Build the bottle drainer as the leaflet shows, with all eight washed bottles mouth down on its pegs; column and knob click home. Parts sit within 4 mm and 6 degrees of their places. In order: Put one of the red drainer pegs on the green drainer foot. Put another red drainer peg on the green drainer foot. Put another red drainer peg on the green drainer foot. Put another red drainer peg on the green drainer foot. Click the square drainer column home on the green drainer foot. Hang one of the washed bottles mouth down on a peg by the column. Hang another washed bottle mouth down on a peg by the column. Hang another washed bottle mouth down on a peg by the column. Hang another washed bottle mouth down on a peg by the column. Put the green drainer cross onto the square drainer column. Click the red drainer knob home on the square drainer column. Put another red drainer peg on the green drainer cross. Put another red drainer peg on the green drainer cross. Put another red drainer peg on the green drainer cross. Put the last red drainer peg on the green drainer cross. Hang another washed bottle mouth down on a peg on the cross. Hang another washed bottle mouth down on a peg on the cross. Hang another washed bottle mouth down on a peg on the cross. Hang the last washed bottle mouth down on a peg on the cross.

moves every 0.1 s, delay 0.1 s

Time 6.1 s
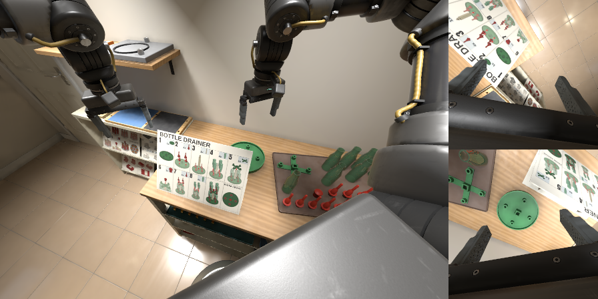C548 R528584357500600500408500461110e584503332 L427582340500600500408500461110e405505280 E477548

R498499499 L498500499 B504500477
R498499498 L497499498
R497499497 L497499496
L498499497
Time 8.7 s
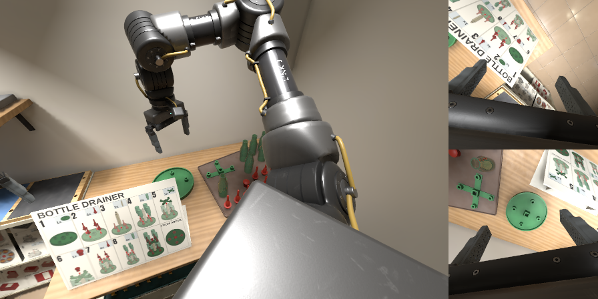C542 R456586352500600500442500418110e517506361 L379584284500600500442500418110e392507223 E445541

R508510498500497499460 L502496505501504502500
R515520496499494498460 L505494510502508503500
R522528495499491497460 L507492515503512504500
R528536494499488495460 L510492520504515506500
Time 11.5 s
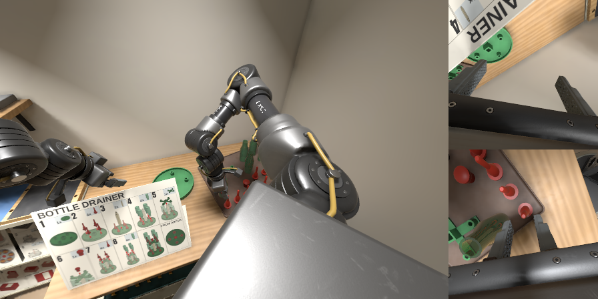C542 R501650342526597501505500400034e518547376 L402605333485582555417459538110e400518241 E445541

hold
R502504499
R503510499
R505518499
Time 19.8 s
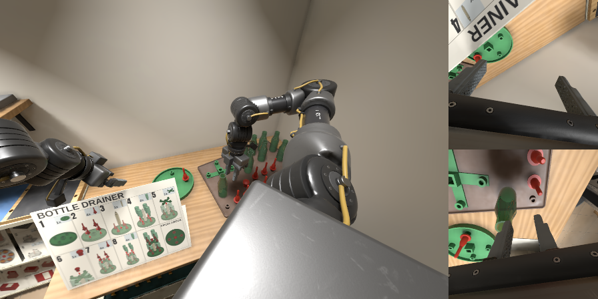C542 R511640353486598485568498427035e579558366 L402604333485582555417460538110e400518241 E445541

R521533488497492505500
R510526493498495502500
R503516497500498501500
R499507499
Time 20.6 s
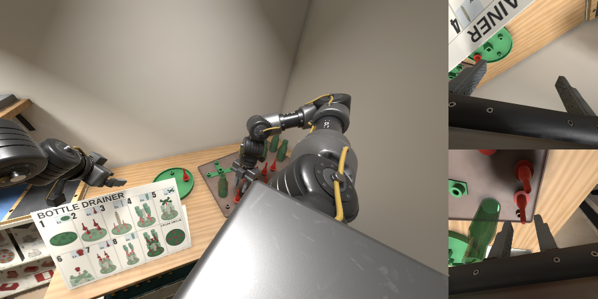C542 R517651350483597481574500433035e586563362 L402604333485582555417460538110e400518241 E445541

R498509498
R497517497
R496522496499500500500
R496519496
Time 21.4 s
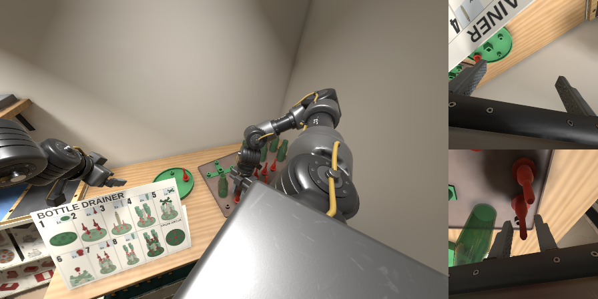C542 R515661348483596480574500433035e579562366 L402604333485582555417460538110e400518241 E445541

R500499500500500500466
hold
hold
hold
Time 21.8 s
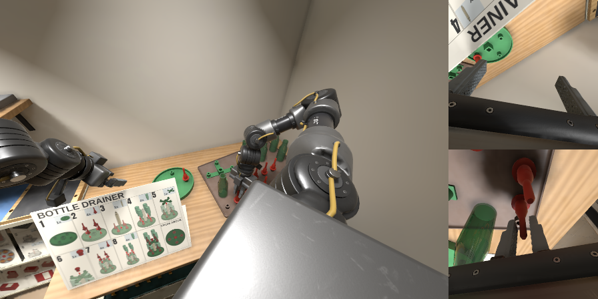C542 R515661348483596480574499433010e579562366 L402604333485582555417460538110e400518241 E445541

hold
hold
hold
R500495500
R500489500
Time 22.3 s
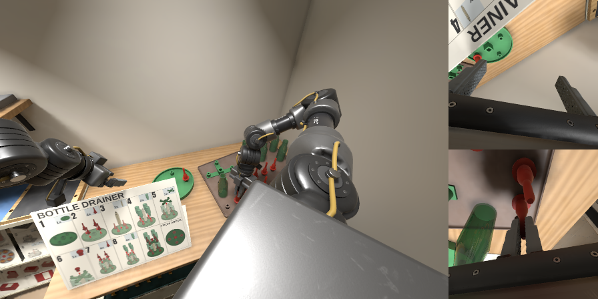C542 R515660348483596480574500433009e579562366 L402604333485582555417460538110e400518241 E445541

R499478499
R499467499
R500457500
R500450500e512497493
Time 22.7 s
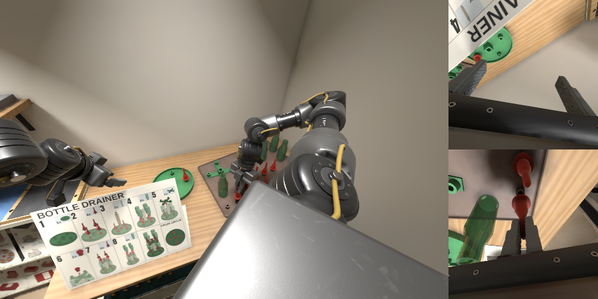C542 R515645348482596481574500433009e585562363 L402604333485582555417460538110e400518241 E445541

R498446501e506494497
R494445502
R485453506
R474460512
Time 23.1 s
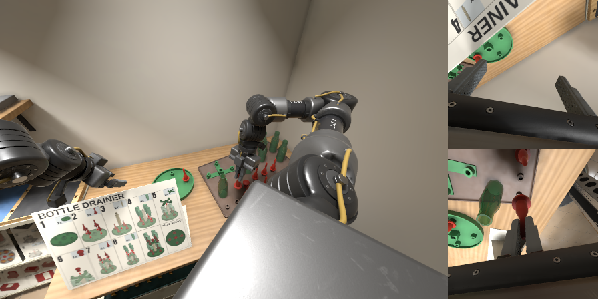C542 R512627349482597481574500432009e584560363 L402605333485582555417460538110e400518241 E445541

R462472518e462480522
R453481522
R447490523
R445493524e448477517
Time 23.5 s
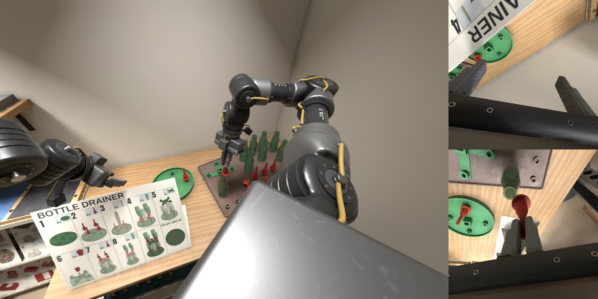C542 R495618357483596480574499433009e567551372 L402604333485582555417460538110e400518241 E445541

R445496525e447475513
R446497527
R446499526
R446501525
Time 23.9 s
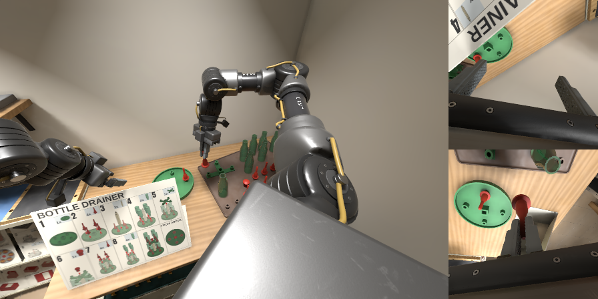C542 R472617368483596480574499433009e544542376 L402604333485582555417459538110e400518241 E445541

R445503526
R446504526501501501500e444494498
R446506526e442494494
R446508526
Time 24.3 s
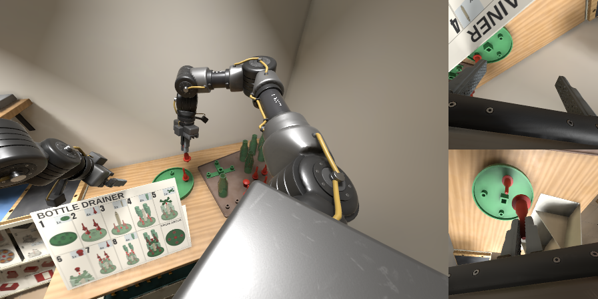C542 R450618378483596480574499432009e520540376 L402604333485582555417460538110e400518241 E445541

R448512525
R450517524
R458526521
R467535517
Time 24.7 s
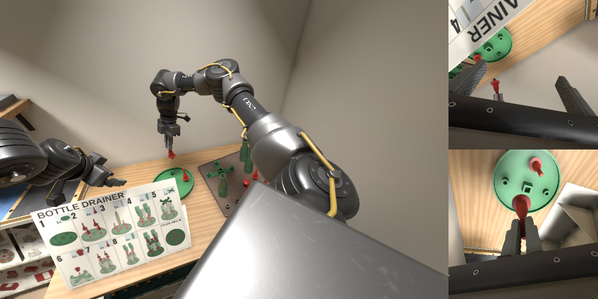C542 R430625388483596480574499432009e494544369 L402604333485582555417460538110e401518241 E445541

R480545511
R490550506
R498549504
R501542503
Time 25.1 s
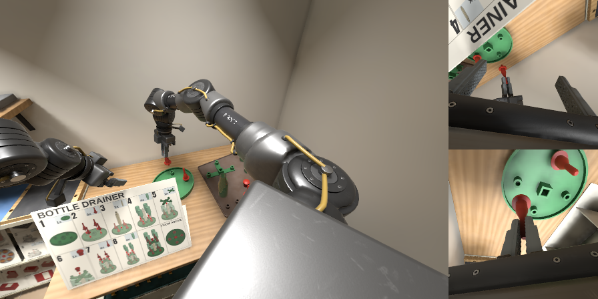C542 R423644390483596480574499432009e482558363 L402604333485582555417460538110e400518241 E445541

R501529501
R501517500
R500506500
hold
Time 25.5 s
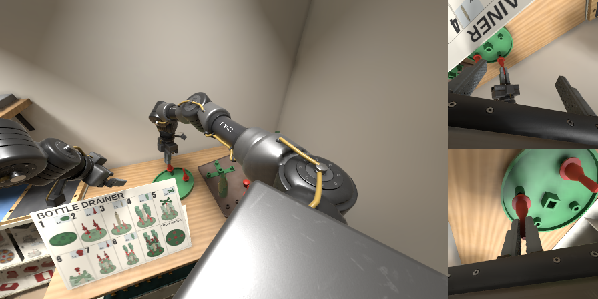C542 R424653391482596480573500432009e481564362 L402604333485582555417460538110e400518241 E445541

hold
hold
R501501501
R501502501
R501505501501500500500
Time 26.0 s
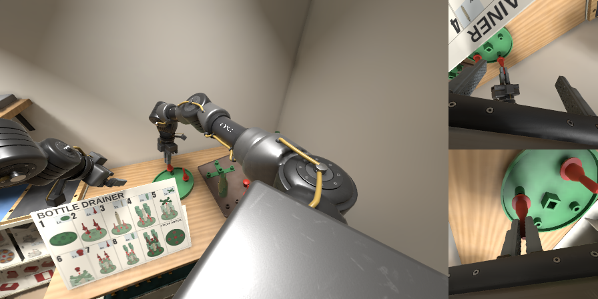C542 R424653391482596481573500432009e481565362 L402604333485582555417460538110e400518241 E445541

R500508501
R500512500
R500513500
R500511500
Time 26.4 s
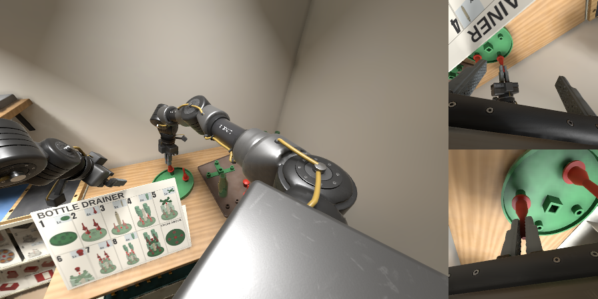C542 R424657391482597481573500432009e480568361 L402604333485582555417460538110e400518241 E445541

R500507500
R500503500
hold
hold
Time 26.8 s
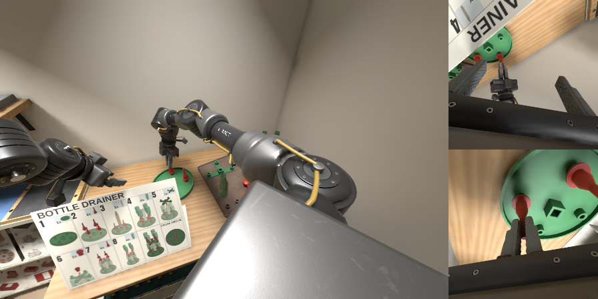C542 R424659391482597481573501432009e479569361 L402604333485582555417460538110e400518241 E445541

hold
R500500500
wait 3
R500500500500500500525
hold
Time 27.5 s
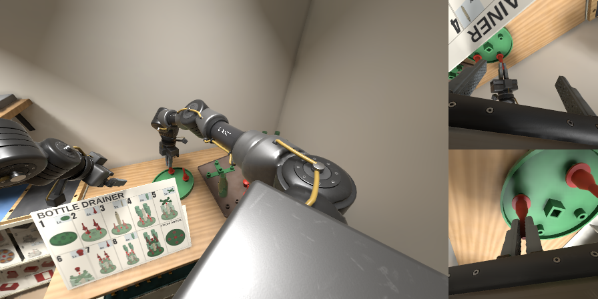C542 R424659391482597481573500432009e479569361 L402604333485582555417460538110e400518241 E445541

hold
hold
hold
hold
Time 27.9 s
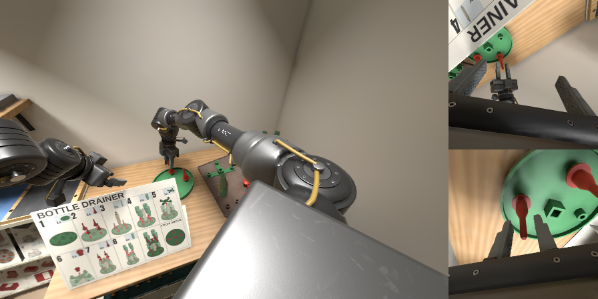C542 R424659391482597481573500432034e479569361 L402604333485582555417460538110e400518241 E445541

hold
R501497501
R502493502
R505484502
R510475502
R519470500501500499500
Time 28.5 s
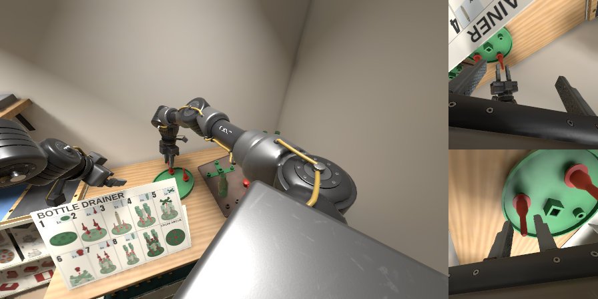C542 R425655392482597481573500432034e483564364 L402604333485582555417460538110e401518241 E445541

R529470497501500498500
R539475492501500498500
R548481488502500498500
R553487485502499497500
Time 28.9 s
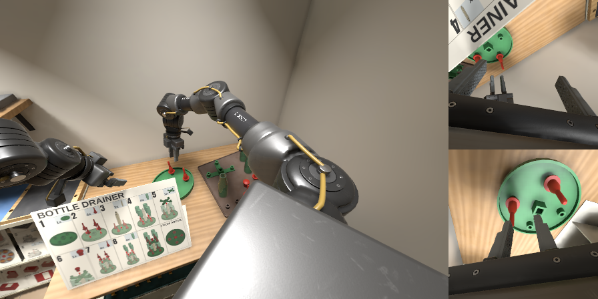C542 R438644390484597484573501432034e504555374 L402604333485582555417460538110e400518241 E445541

R555490484502499497500e558488513
R555493484502500497500e554491508
R555495484502500497500e556494506
R556497483502500497500e553498502
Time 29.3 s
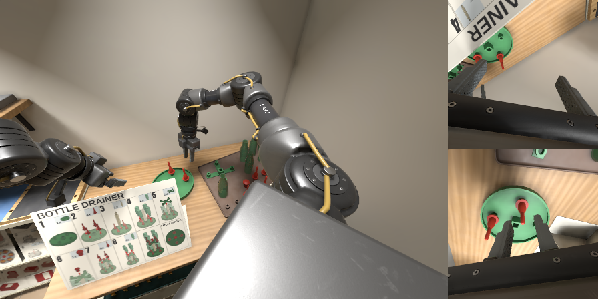C542 R463639383488599488574501432034e528551378 L402604333485582555417460538110e400518241 E445541

R557498483501500497500e552500499
R557499484501500497500e550501496
R558500484502500497500
R556501484502499497500
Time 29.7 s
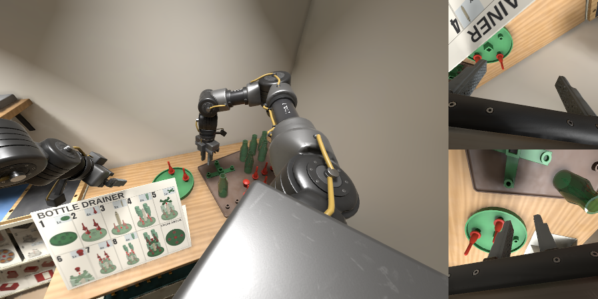C542 R483639377491599491574500432034e550552376 L402604333485582555417460538110e400518241 E445541

R556501484502500497500
R555502484502500497500
R555503484502500497500
R556505484502500497500
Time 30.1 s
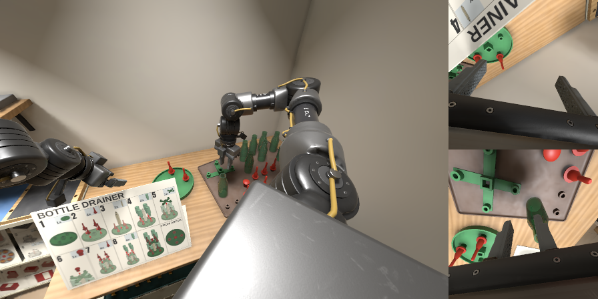C542 R509640370495600495574500433034e571556370 L402604333485582555417460538110e400518241 E445541

R555506484502500497500
R553510485502499497500
R549514486502499497500
R539517489502500497500
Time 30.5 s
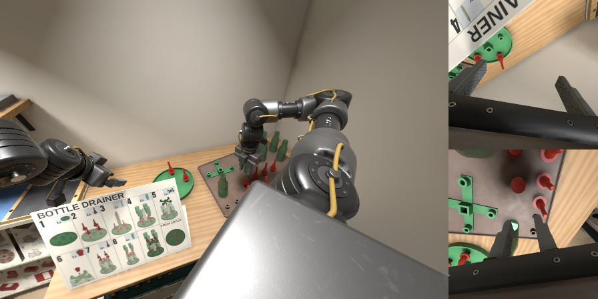C542 R529643365498600498574500433034e590562359 L402604333485582555417460538110e400518241 E445541

R528518491e519500485
R516516495501500499500e510496492
R508512498e502495498
R502506500
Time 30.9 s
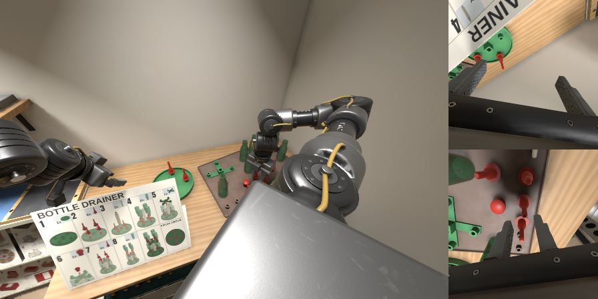C542 R539650362500600500574500433034e595561355 L402604333485582555417460538110e400518241 E445541

hold
hold
hold
hold
R499504500
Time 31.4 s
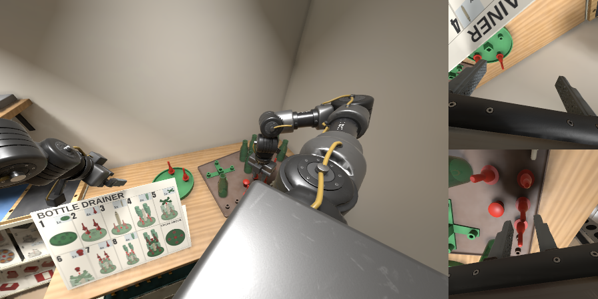C542 R540651362500600500574500433034e595561355 L402604333485582555417460538110e400518241 E445541

R499510500
R500518500
R500523499
R500521500
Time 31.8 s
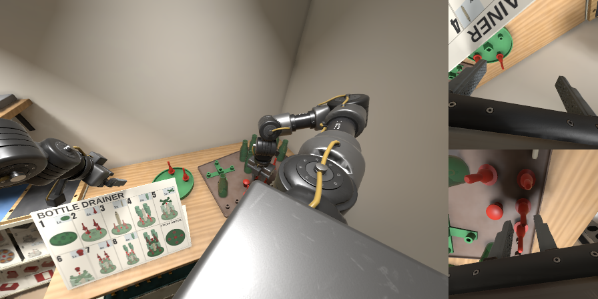C542 R539657362500600500574500433034e593561357 L402604333485582555417460538110e400518241 E445541

R500514500
R500507500
R500502499
hold
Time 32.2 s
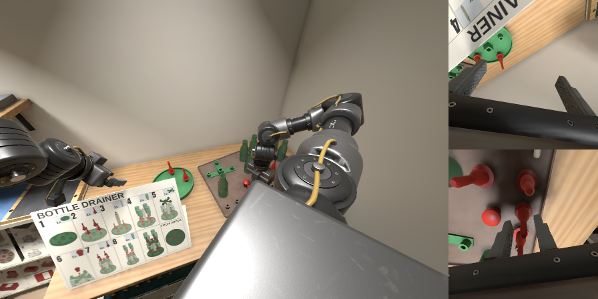C542 R539661362500600500574500433034e592561358 L402604333485582555417460538110e400518241 E445541

R500499499500500500466
hold
hold
hold
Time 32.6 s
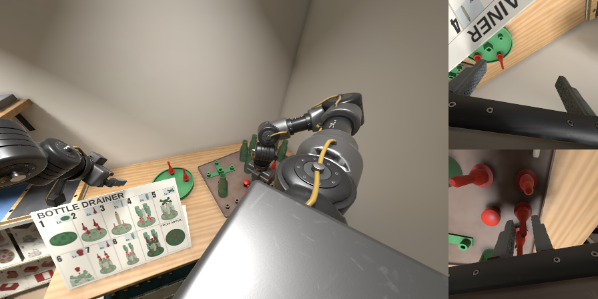C542 R540661362500600500574500433013e592561358 L402604333485582555417460538110e400518241 E445541

hold
hold
R500499500
R500495500
R500489500
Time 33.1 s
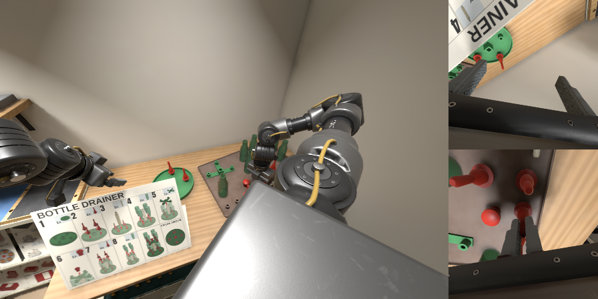C542 R540661362500600500574500433009e592561357 L402604333485582555417460538110e400518241 E445541

R499479500
R497471502
R491467508500498500500
R483468515500497499500
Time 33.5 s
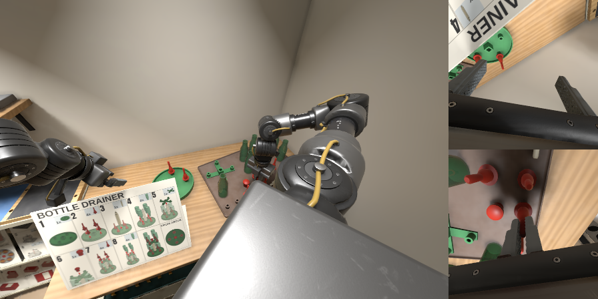C542 R539652363500600500574500433009e594560356 L402604333485582555417460538110e400518241 E445541

R472474523500495499500
R462481530500494500500
R457486532500493500500
R456486531500493500500
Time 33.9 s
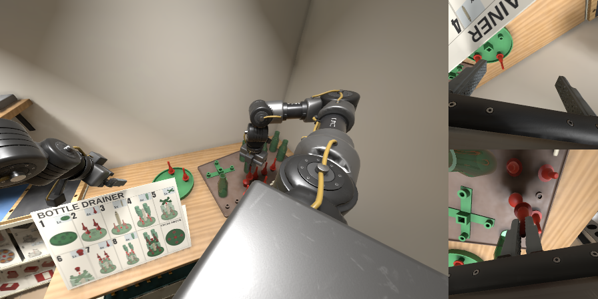C542 R527642372500600499579500439009e581559365 L402604333485582555417460538110e400518241 E445541

R454486528501492500500e453489524 Le500500500
R452486526501492500500e451484521
R449485526501492500500e446479518
R447487523500492500500e445476515
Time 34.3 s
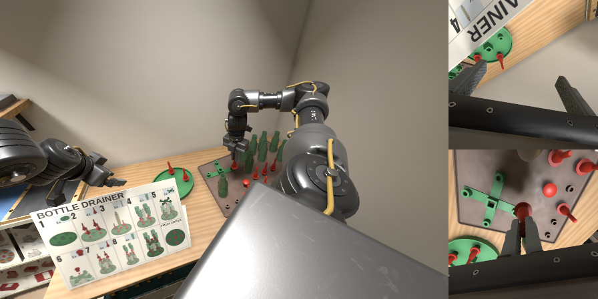C542 R507636384500600500585500448009e561553374 L402604333485582555417459538110e400518241 E445541

R446487522501492500500e444475511
R446487519500493500500e442476507
R446489516500493500500e441476502
R444488515501492501500
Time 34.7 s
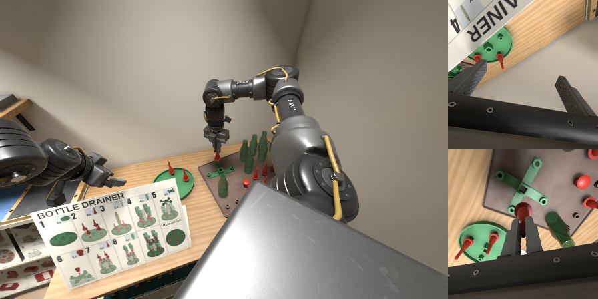C542 R485631393501600499591499458009e536543377 L402605333485582555417460538110e400518241 E445541

R443489513501492501500
R443491510500492500500
R442493507500492500500
R441494505501492500500
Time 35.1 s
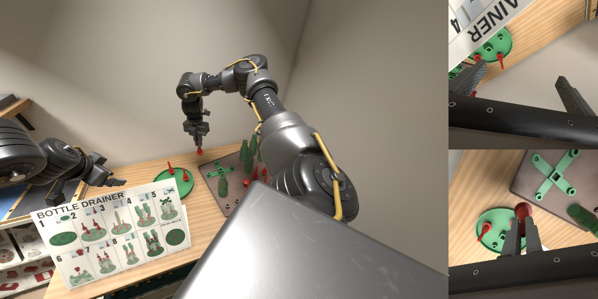C542 R458626399501600499595499470009e511540374 L402604333485582555417460538110e400518241 E445541

R441495501501492500500
R441497498501492501500
R443501493501493501500
R445505489500493500500e434516461
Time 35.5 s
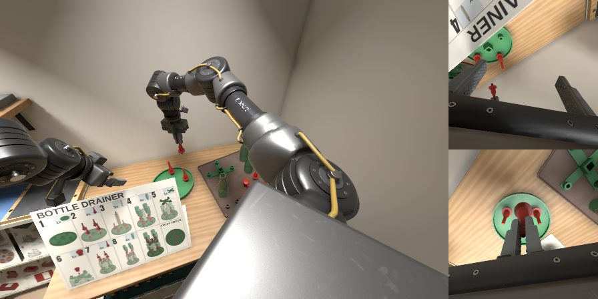C542 R437625398500600500598500480009e484543363 L402604333485582555417460538110e400518241 E445541

R448510482500492500500
R452515476501492500500
R464522469501492500500
R475528464500492500500
